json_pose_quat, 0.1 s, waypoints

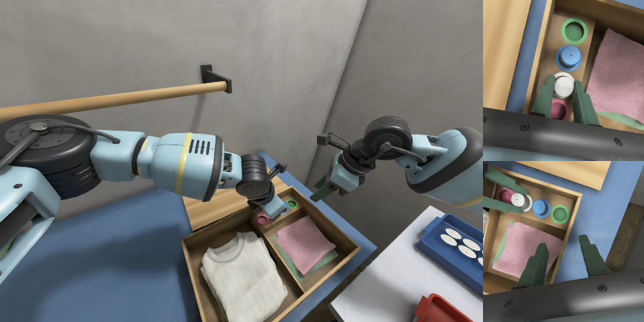R 526 -217 129, 17 30 -94, 86 -50 0, 44. L 512 -96 58, 22 -36 -91, -86 -50 -1, 25. Base. Head 0 38. Camera 215 0 481, 79 0 -61, 0 -100 0
{"right": {"position": [0.526, -0.217, 0.129], "rotation": [0.088, -0.853, -0.491, -0.153], "gripper": 0.044}, "left": {"position": [0.512, -0.096, 0.058], "rotation": [0.105, 0.846, -0.486, 0.191], "gripper": 0.025}, "base": [0.000, 0.000, 0.000], "head": [0.001, 0.661]}

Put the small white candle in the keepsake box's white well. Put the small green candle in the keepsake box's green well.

{"right": {"position": [0.527, -0.217, 0.130], "rotation": [0.088, -0.852, -0.493, -0.153]}, "left": {"position": [0.512, -0.096, 0.056], "rotation": [0.108, 0.847, -0.484, 0.193], "gripper": 0.021}, "head": [0.002, 0.679]}
